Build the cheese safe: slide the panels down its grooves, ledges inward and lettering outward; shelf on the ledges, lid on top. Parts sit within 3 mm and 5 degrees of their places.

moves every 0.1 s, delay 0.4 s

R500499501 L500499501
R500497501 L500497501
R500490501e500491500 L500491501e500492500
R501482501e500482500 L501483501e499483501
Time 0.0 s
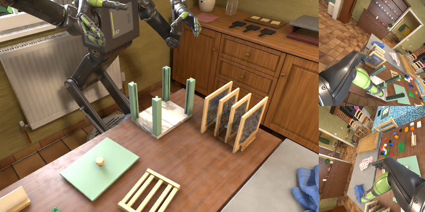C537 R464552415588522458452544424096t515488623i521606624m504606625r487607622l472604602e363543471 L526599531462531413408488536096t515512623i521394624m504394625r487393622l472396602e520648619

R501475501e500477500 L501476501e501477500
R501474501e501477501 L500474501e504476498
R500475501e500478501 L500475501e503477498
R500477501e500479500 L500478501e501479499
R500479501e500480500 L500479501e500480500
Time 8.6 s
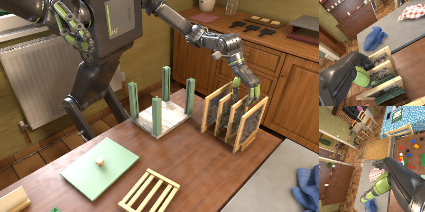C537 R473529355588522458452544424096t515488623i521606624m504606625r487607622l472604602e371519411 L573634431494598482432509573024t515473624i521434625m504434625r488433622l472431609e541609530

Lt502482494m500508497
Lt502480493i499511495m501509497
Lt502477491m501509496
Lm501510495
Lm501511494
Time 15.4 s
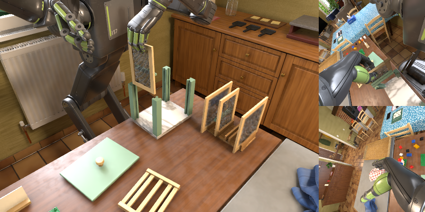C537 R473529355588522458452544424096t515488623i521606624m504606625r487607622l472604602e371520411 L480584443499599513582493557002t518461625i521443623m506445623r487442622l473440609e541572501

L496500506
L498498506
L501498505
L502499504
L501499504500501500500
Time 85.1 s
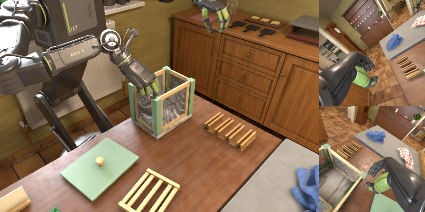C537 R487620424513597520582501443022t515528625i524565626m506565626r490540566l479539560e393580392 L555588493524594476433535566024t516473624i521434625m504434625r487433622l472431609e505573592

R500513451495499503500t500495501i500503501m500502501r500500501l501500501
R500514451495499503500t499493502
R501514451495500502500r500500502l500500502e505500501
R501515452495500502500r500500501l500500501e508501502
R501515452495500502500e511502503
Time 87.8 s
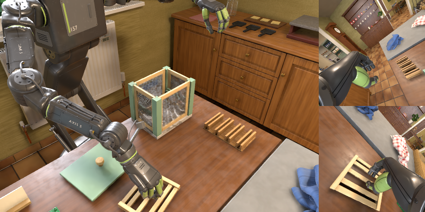C537 R488667359500600500584500445018t515530624i523563625m506563625r490540566l479539559e400595399 L555588493524594476433534566024t516473624i521434625m504434625r487433622l472431609e505573592

hold
R498502501m500502501
R498502501m500503501
hold
Rt500504500i500496500m500498501
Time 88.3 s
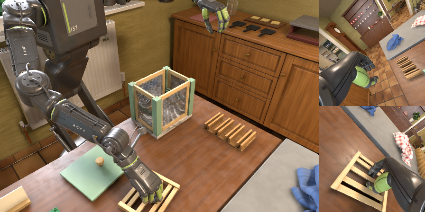C537 R488673359500600500583500445018t515530624i523563625m506562624r490540566l479539559e402598401 L555588493524594476433535566024t516473624i521434625m504434625r487433622l472431609e505573592

Rm500497501
Ri500495500
Rt500499500i500495500m500496500
Ri500495500m500495500
Ri501500500
Rt500505499i500498499m500499499
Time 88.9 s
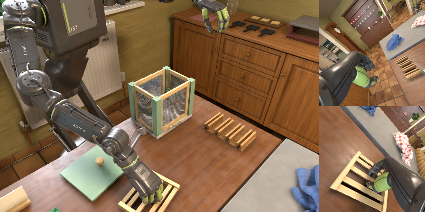C537 R488673359500600499583500445013t515532624i523560625m506560625r490540566l479539559e402598401 L555588493524594476433535566024t516473624i521434625m504434625r487433622l472431609e505573592

Rt501511497i499496498m500498498r500500498l500500498
Rt501516496i498493498m500496497r500500497l501500497
Rm500495497
Ri499493497m500494497r500500497l501501497
Ri499492497r500500497
Rl500500498
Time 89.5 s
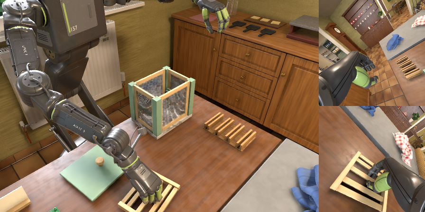C537 R488673359500600500583500445010t515532624i524558625m506558625r490540565l479539559e402598401 L555588493524594476433535566024t516473624i521434625m504434625r487433622l472431609e505573592

Rr500500497l500500498
hold
R498500502m499494498r500501497l500501498
R498496502e500495498
R497489501
R498477500r500501498l500501499
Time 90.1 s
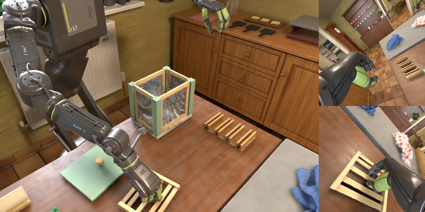C537 R488673359500600500583500445009t515533624i524557625m507558625r490540560l479540554e402598401 L555588493524594476433535566024t516473624i521434625m504434625r487433622l472431609e505573592

R499466501
R499456501
R499449500t502514496r499502499l500501499
R499446500
R499445501e494475491
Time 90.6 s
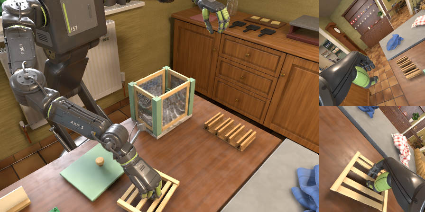C537 R488667360499600500583500445009t515533624i524557625m506558625r490541557l478541552e400595399 L555588493524594476433534566024t516473624i521434625m504434625r487433622l472431609e505573592

R500444501e496474493
R500444502e497476495
R500447512e497480496
R501454524500501500500e498482497
R503468538500503500500e502488499
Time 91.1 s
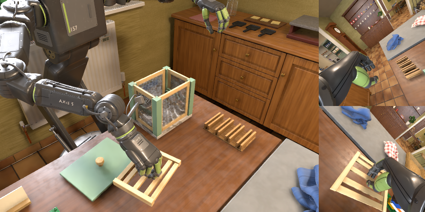C537 R488640360500600500583500445009t515533624i524557625m506558625r490543556l478542551e394583393 L555588493524594476433534566024t516473624i521434625m504434625r487433622l472431609e505573592

R504482548499504501500e507494501
R505493554499503501500e509496502
R505498555500503501500
R505499556500504501500
R505500556500504501500
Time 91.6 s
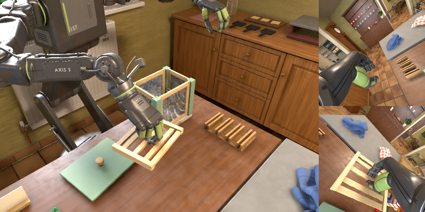C537 R489617372500600499582500442009t515533624i524557625m506558625r490543556l478542551e392573390 L555588493524594476433535566024t516473624i521434625m504434625r487433622l472431609e505573592

R505499555500503501500
R504499555500503501500e528500512
R504499555500504500500e530498514
R505499555499504500500
R505499555499503501500
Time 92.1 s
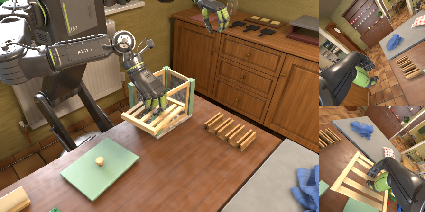C537 R492617402498600498578500437009t515533624i524557625m506558625r490543556l478542551e399573393 L555588493524594476433534566024t516473624i521434625m504434625r487433622l472431609e505573592

R504498554500503501500
R503499551500504501500
R503499547500503501500
R503499541500503500500e527499526
R502499535500502500500
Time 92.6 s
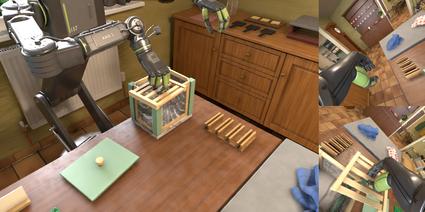C537 R496617432497600497573500432009t515533624i524557625m506558625r490543556l478542551e416573401 L555588493524594476433534566024t516473624i521434625m504434625r487433622l472431609e505574592

R501501528500502500500t503514495
R501504520e512497514
R500505511e508492509
R499505504500500500500e503494503
R498503501e501498501
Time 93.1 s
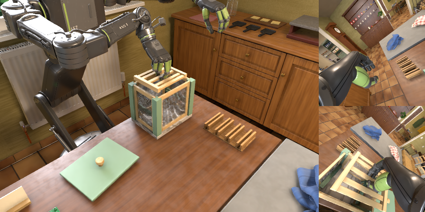C537 R498617455496600497569500428009t515533624i524557625m506558625r490543556l478542551e431574415 L555588493524594476433535566024t516473624i521434625m504434625r487433622l472431609e505574592

hold
hold
hold
R499501499499500499500
R499504498
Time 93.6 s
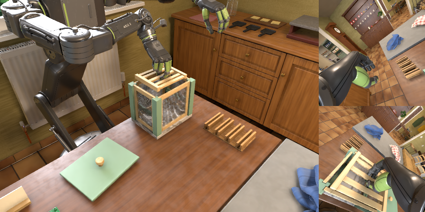C537 R498620459496600496569500427009t516533624i524557625m506558625r490543556l478542551e435572419 L555588493524594476433534566024t516473624i521434625m504434625r487433622l472431609e505574592

R499506498499501499500
R499505498
R498504500
R499503500
R500502502
R501501503
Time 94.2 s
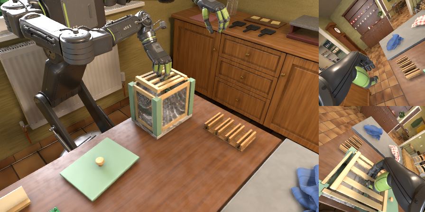C537 R499622459497600495568499427009t516533624i524557625m506558625r490543556l478542551e435573419 L555588493524594476433535566024t516473624i521434625m504434625r487433622l472431609e505574592

R501501502501500499500
R499501500502500497500
R497502499503500497500
R497504499503500498500
hold
